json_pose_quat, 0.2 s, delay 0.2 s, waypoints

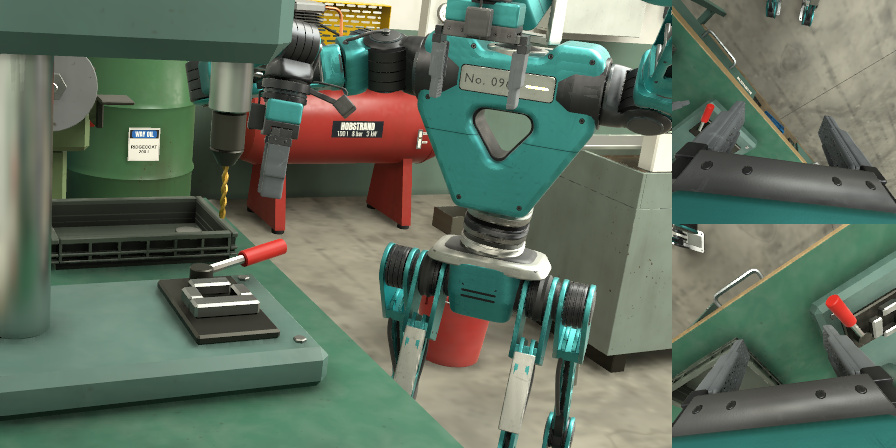R 455 -250 147, 23 1 -97, 87 43 22, 94. L 410 13 317, 0 0 -100, 0 100 0, 94. Camera 1684 278 509, -90 -31 -29, -35 93 10
{"right": {"position": [0.455, -0.250, 0.147], "rotation": [0.096, 0.528, 0.841, 0.069], "gripper": 0.094}, "left": {"position": [0.410, 0.013, 0.317], "rotation": [0.000, 0.000, 1.000, 0.000], "gripper": 0.094}}

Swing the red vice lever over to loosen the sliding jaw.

{"right": {"position": [0.486, -0.197, 0.165], "rotation": [0.202, 0.540, 0.816, 0.046]}}
